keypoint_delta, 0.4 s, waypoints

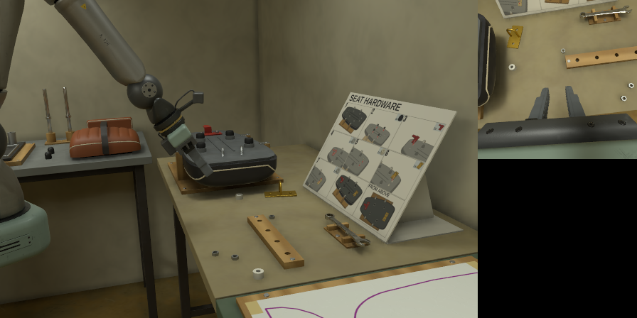R -88 285 1043, 54 83 12, 21 0 -98, 27. Base. Camera 418, -1 25 97, 100 4 0

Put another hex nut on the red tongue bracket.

R523537371504505478487505475 B500500500
